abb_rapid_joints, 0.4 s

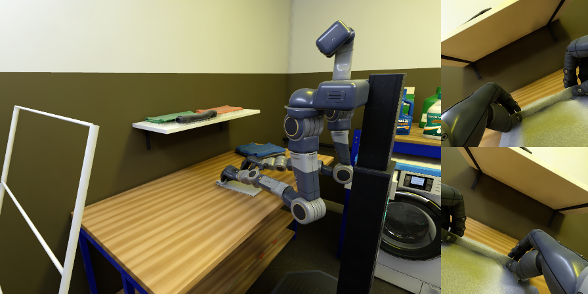R joints 33 -9 -46 93 -40 -9 46, 535 -69 835, 65 23 -73, 75 -6 65, 3, tips 17 36 125, 21 54 127, 4 54 128, -13 47 122, -28 49 110. L joints -23 -6 4 93 -52 -14 67, 535 74 834, 64 -22 -73, -76 -6 -65, 0, tips 15 -37 124, 20 -53 126, 3 -52 126, -13 -48 122, -28 -49 109. Torso joints 580. Base. Camera -224 986 1354, 64 -72 -28, -75 -66 -3
T_ROB_R: MoveAbsJ [32.5,-8.7,-45.8,92.8,-39.6,-8.9,46.2], vmax, fine, tool0;
T_ROB_R: g_MoveTo 2.8;
T_ROB_R: Set_thumb [17.5,36.0,125.0];
T_ROB_R: Set_index [21.4,54.1,126.7];
T_ROB_R: Set_middle [4.0,53.5,127.7];
T_ROB_R: Set_ring [-13.0,47.1,122.1];
T_ROB_R: Set_little [-27.6,48.6,109.5];
T_ROB_L: MoveAbsJ [-23.4,-5.9,3.8,93.1,-52.4,-14.0,66.5], vmax, fine, tool0;
T_ROB_L: g_MoveTo 0.0;
T_ROB_L: Set_thumb [14.7,-37.0,124.5];
T_ROB_L: Set_index [20.1,-52.5,125.9];
T_ROB_L: Set_middle [3.1,-51.6,126.1];
T_ROB_L: Set_ring [-12.8,-47.5,122.0];
T_ROB_L: Set_little [-27.8,-48.7,109.5];
Set_torso [579.6];
Set_base [0.0,0.0,0.0];

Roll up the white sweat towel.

T_ROB_R: MoveAbsJ [30.0,-8.9,-43.6,93.6,-37.4,-9.8,44.3], vmax, fine, tool0;
T_ROB_R: g_MoveTo 0.0;
T_ROB_R: Set_thumb [18.4,66.0,111.0];
T_ROB_R: Set_index [19.6,32.9,117.9];
T_ROB_R: Set_middle [5.2,40.4,120.9];
T_ROB_R: Set_ring [-12.9,47.6,121.9];
T_ROB_R: Set_little [-27.6,49.6,109.5];
T_ROB_L: MoveAbsJ [-23.3,-6.3,3.4,93.5,-53.3,-14.2,67.5], vmax, fine, tool0;
T_ROB_L: Set_thumb [18.2,-66.8,110.9];
T_ROB_L: Set_index [19.2,-35.5,119.0];
T_ROB_L: Set_middle [5.1,-42.6,121.1];
T_ROB_L: Set_ring [-12.7,-47.2,121.8];
T_ROB_L: Set_little [-27.7,-48.7,109.5];
